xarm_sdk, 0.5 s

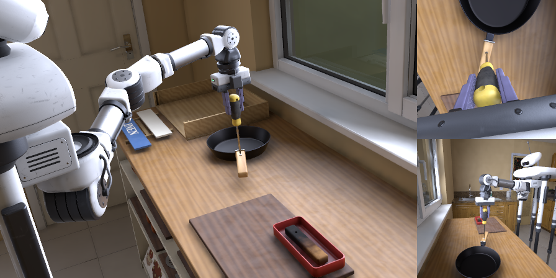R 829 317 225, 1 -1 -100, 99 -11 2, 33. Base. Camera 74 -891 760, 43 81 -40, 85 -52 -12
arm.set_servo_cartesian([828.7, 317.3, 225.0, 179.1, 0.6, 83.9])
arm.set_gripper_position(255)
base.move(0.0, 0.0, 0.0)

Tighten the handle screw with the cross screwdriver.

arm.set_servo_cartesian([830.0, 316.2, 220.8, 180.1, 1.3, 136.3])
arm.set_gripper_position(183)
base.move(-0.1, 0.2, 0.0)
